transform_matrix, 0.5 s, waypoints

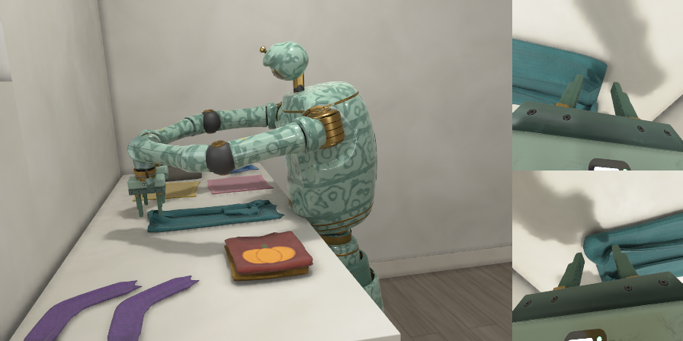R 634 -74 863, 0 14 -99, -100 0 0, 49. L 634 76 868, 1 -15 -99, 100 0 1, 49. Base. Camera 465 1466 1282, -13 -97 -22, -99 14 -6
right matrix: 0.002 -1.000 0.002 0.634 -0.990 -0.002 0.141 -0.074 -0.141 -0.002 -0.990 0.863; gripper: 0.049
left matrix: 0.001 1.000 0.005 0.634 0.989 0.000 -0.147 0.076 -0.147 0.006 -0.989 0.868; gripper: 0.049
base: 0.000 0.000 0.000

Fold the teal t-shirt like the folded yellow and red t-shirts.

right matrix: 0.001 -1.000 0.003 0.639 -0.990 -0.001 0.142 -0.072 -0.142 -0.003 -0.990 0.820
left matrix: 0.002 1.000 0.006 0.631 0.988 -0.001 -0.155 0.081 -0.155 0.006 -0.988 0.824
